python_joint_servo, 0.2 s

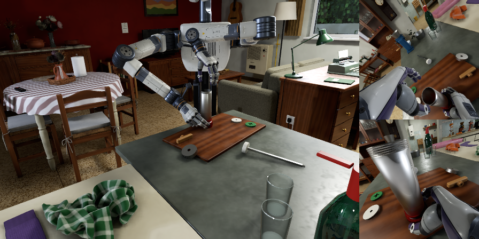R joints 82 37 -134 115 146 31 -5, 429 -7 35, -12 73 -67, 99 17 0, 63, tips 15 8 124, 24 85 125, 7 85 126, -10 40 66, -21 38 59. L joints 100 8 -93 113 77 -115 143, 433 1 253, 1 0 -100, -73 -68 0, 70, tips 15 -4 125, 24 -89 126, 6 -89 126, -10 -40 66, -21 -40 59. Torso joints 717. Base. Camera 1582 -23 519, -92 -9 -37, -8 100 -4
right.servo_j([1.428, 0.653, -2.336, 2.005, 2.550, 0.545, -0.082])
right.gripper.move(0.063)
right.move_thumb(0.015, 0.008, 0.124)
right.move_index(0.024, 0.085, 0.125)
right.move_middle(0.007, 0.085, 0.126)
right.move_ring(-0.010, 0.040, 0.066)
right.move_little(-0.021, 0.038, 0.059)
left.servo_j([1.748, 0.147, -1.629, 1.977, 1.346, -2.010, 2.503])
left.gripper.move(0.070)
left.move_thumb(0.015, -0.004, 0.125)
left.move_index(0.024, -0.089, 0.126)
left.move_middle(0.006, -0.089, 0.126)
left.move_ring(-0.010, -0.040, 0.066)
left.move_little(-0.021, -0.040, 0.059)
torso.move(0.717)
base.move(0.000, 0.000, 0.000)

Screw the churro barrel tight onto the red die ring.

right.servo_j([1.432, 0.651, -2.338, 2.009, 2.555, 0.547, -0.084])
right.gripper.move(0.059)
right.move_thumb(0.015, 0.011, 0.124)
right.move_middle(0.007, 0.084, 0.125)
right.move_ring(-0.010, 0.041, 0.066)
right.move_little(-0.021, 0.039, 0.059)
left.servo_j([1.796, 0.106, -1.708, 1.940, 1.437, -1.961, 2.636])
left.move_thumb(0.015, -0.005, 0.125)
left.move_index(0.024, -0.089, 0.125)
left.move_ring(-0.010, -0.041, 0.066)
left.move_little(-0.022, -0.040, 0.059)
